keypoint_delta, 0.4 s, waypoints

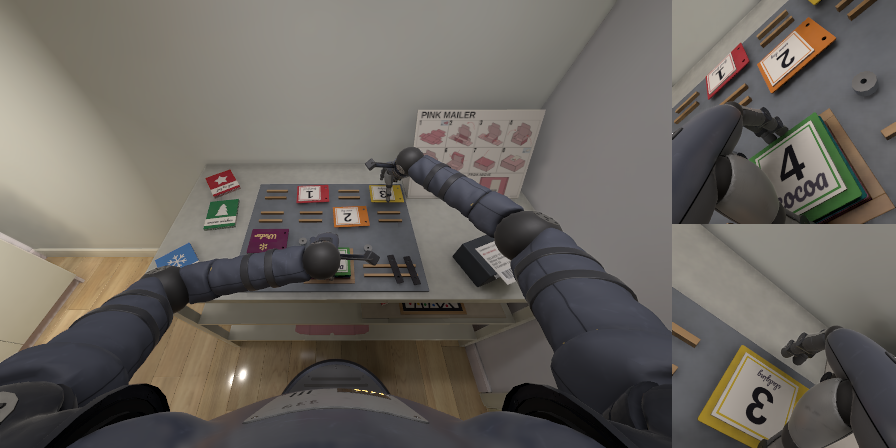R 183 563 607, 0 100 1, 0 -1 100, 96, tips 15 -9 124, 24 102 125, 6 102 125, -10 40 66, -21 39 60. L -12 574 316, 0 100 1, 0 1 -100, 86, tips 15 4 125, 24 -97 125, 6 -97 126, -10 -42 57, -22 -41 52. Base. Head 0 52. Camera 615, 0 79 61, 100 0 0

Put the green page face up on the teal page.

R500500500500500504500501495t500501500i500500500m500499500r500500499l500500500 L500500501502500493500500504t500502500i500497501m500497500r500499500l500499500 B500500500 E500499
